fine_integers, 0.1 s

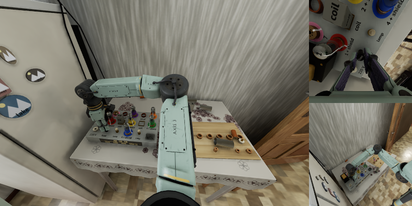R 500 430 96, 0 0 -100, -78 -62 0, 19. Base. Head 20 38. Camera 237 30 566, 74 27 -62, 34 -94 0
49990,42960,9592,-28270,13618,-17,1886,0,0,0,3502,6628

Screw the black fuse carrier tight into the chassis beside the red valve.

49989,42959,9492,-28330,13494,-16,3386,2,6,1,3510,6628
